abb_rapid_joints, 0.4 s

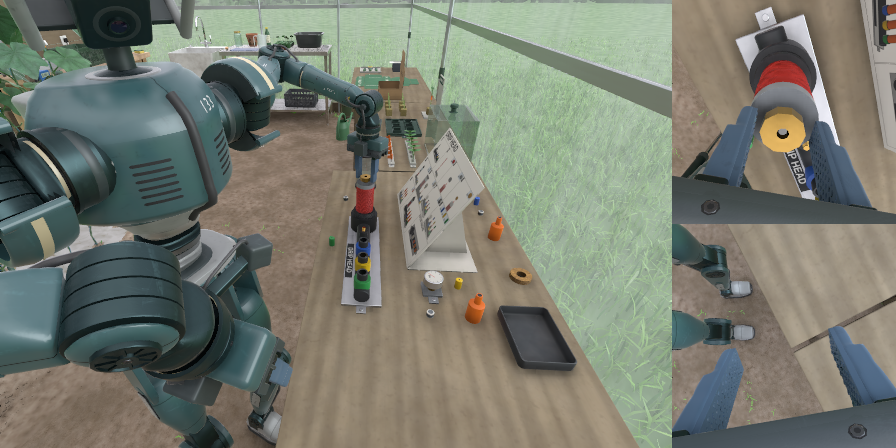R joints 123 59 -121 118 -57 63 -53, 381 -173 304, -6 43 -90, 99 16 1, 66. L joints 80 122 -95 121 -92 75 82, 196 523 191, 0 -1 -100, 99 -13 0, 41. Torso joints 497. Base. Camera 579 -326 648, -41 72 -56, 87 49 -1
T_ROB_R: MoveAbsJ [122.6,59.4,-121.3,118.1,-56.9,63.5,-52.5], vmax, fine, tool0;
T_ROB_R: g_MoveTo 65.6;
T_ROB_L: MoveAbsJ [79.7,121.8,-95.2,121.4,-92.2,75.0,82.2], vmax, fine, tool0;
T_ROB_L: g_MoveTo 40.7;
Set_torso [497.2];
Set_base [0.0,0.0,0.0];

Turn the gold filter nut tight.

T_ROB_R: MoveAbsJ [122.4,59.5,-121.4,118.1,-57.1,63.2,-52.5], vmax, fine, tool0;
T_ROB_L: MoveAbsJ [80.9,122.0,-96.3,121.6,-92.8,75.0,132.7], vmax, fine, tool0;
Set_torso [498.8];
Set_base [-0.1,0.1,0.0];
